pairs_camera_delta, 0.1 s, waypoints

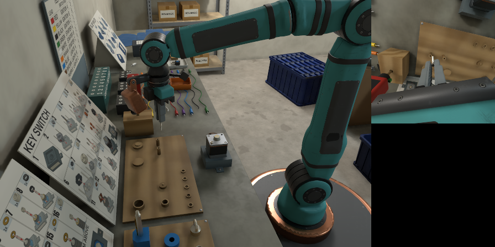R -82 -21 922, 1 84 54, 56 44 -70, 8. Camera 596, -1 -84 -54

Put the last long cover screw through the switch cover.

position x=+81 y=-14 z=-31 rotation rx=+0.7 ry=+0.4 rz=-0.6 grip=-8
